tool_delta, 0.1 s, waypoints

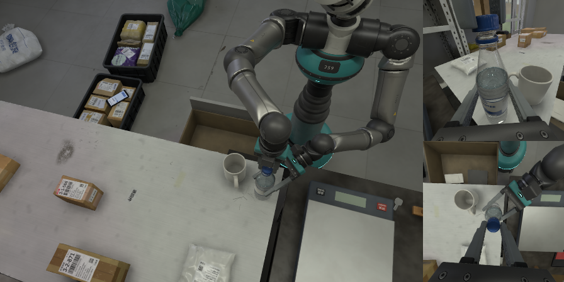R 88 820 346, -1 100 1, 93 1 -35, 31. L 77 944 339, -84 34 -43, -46 1 89, 57. Camera 1274, -8 88 47, 100 9 0

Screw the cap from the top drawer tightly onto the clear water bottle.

R500499503500500501493 L497500500500499500493
